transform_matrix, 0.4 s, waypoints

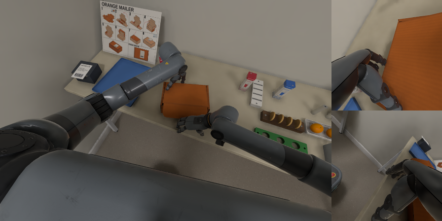R 384 -54 25, 6 -1 -100, 3 100 -1, 96, tips 16 -13 122, 29 105 124, 6 107 124, -18 107 121. L 614 68 87, -22 20 -95, -79 54 30, 67, tips 17 13 122, 28 -98 126, 6 -44 75, -13 -40 66. Base. Camera 115 14 671, 49 10 -87, 21 -98 0
right matrix: -0.998 0.031 0.060 0.384 0.031 0.999 -0.009 -0.054 -0.060 -0.007 -0.998 0.025; gripper: 0.096; thumb: 0.016 -0.013 0.122; index: 0.029 0.105 0.124; middle: 0.006 0.107 0.124; ring: -0.018 0.107 0.121
left matrix: -0.571 -0.789 -0.225 0.614 -0.820 0.538 0.196 0.068 -0.034 0.296 -0.955 0.087; gripper: 0.067; thumb: 0.017 0.013 0.122; index: 0.028 -0.098 0.126; middle: 0.006 -0.044 0.075; ring: -0.013 -0.040 0.066
base: 0.000 0.000 0.000

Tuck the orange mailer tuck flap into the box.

right matrix: -0.998 0.031 0.060 0.402 0.030 1.000 -0.009 -0.051 -0.060 -0.007 -0.998 0.029; index: 0.029 0.106 0.124; middle: 0.006 0.107 0.125; ring: -0.018 0.108 0.121
left matrix: -0.581 -0.778 -0.238 0.613 -0.813 0.543 0.209 0.068 -0.033 0.315 -0.948 0.087; gripper: 0.065; index: 0.028 -0.094 0.127; middle: 0.006 -0.044 0.074
